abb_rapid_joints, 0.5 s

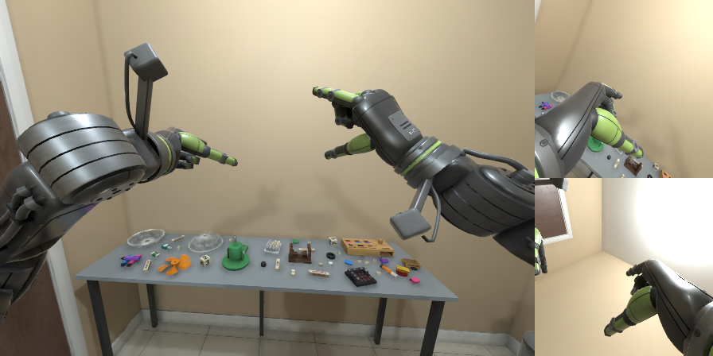R joints 99 40 -60 111 -1 -17 76, 454 14 675, 72 69 2, -27 25 93, 72, tips 15 -12 123, 15 105 124, 6 43 74, -10 40 66, -21 39 60. L joints 111 52 -52 126 43 -103 126, 442 232 623, 89 -40 -24, -46 -84 -29, 71, tips 15 12 123, 15 -104 124, 6 -43 74, -10 -40 66, -21 -39 60. Torso joints 396. Base. Head 14 11. Camera 102 34 642, 95 23 -19, 24 -97 1
T_ROB_R: MoveAbsJ [98.6,39.7,-59.7,110.6,-1.2,-17.3,75.7], vmax, fine, tool0;
T_ROB_R: g_MoveTo 71.7;
T_ROB_R: Set_thumb [15.1,-12.3,123.0];
T_ROB_R: Set_index [15.1,105.4,123.7];
T_ROB_R: Set_middle [6.2,43.4,74.2];
T_ROB_R: Set_ring [-9.8,40.0,66.3];
T_ROB_R: Set_little [-21.2,38.8,59.8];
T_ROB_L: MoveAbsJ [111.1,51.9,-51.9,125.7,42.7,-102.6,125.7], vmax, fine, tool0;
T_ROB_L: g_MoveTo 70.8;
T_ROB_L: Set_thumb [15.1,12.3,123.0];
T_ROB_L: Set_index [15.4,-103.6,124.4];
T_ROB_L: Set_middle [6.0,-43.3,74.4];
T_ROB_L: Set_ring [-9.9,-39.9,66.5];
T_ROB_L: Set_little [-21.2,-38.9,59.6];
Set_torso [395.8];
Set_base [0.0,0.0,0.0];
Set_head [14.0,11.4];

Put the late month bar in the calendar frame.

T_ROB_R: MoveAbsJ [92.3,34.3,-59.1,105.0,29.5,-51.0,106.3], vmax, fine, tool0;
T_ROB_R: g_MoveTo 71.8;
T_ROB_R: Set_thumb [14.9,-12.0,123.1];
T_ROB_R: Set_index [15.5,105.6,124.2];
T_ROB_R: Set_middle [6.6,43.3,74.0];
T_ROB_R: Set_ring [-9.9,40.1,66.8];
T_ROB_R: Set_little [-21.1,38.7,59.9];
T_ROB_L: MoveAbsJ [111.2,51.8,-51.9,125.6,42.8,-102.6,125.6], vmax, fine, tool0;
T_ROB_L: g_MoveTo 71.3;
T_ROB_L: Set_thumb [15.0,12.0,123.1];
T_ROB_L: Set_index [16.1,-105.6,124.2];
T_ROB_L: Set_middle [6.0,-43.1,74.5];
T_ROB_L: Set_ring [-10.0,-39.8,66.4];
T_ROB_L: Set_little [-20.6,-39.0,60.0];
